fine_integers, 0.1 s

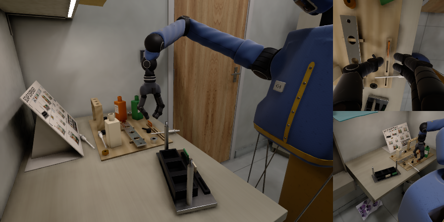R 674 -297 84, -1 1 -100, -95 -32 1, 24, tips 0 -24 176, 15 22 178, -15 23 178. Base. Camera 752 592 401, -17 -93 -31, -98 18 0
67437,-29729,8384,-25468,18301,266,2429,0,-2420,17591,1517,2245,17780,-1517,2273,17766,0,0,0

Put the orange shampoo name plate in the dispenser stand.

68161,-31498,7525,-25510,18205,11,2390,0,-2430,17589,1517,2204,17778,-1517,2284,17760,8,-8,-4
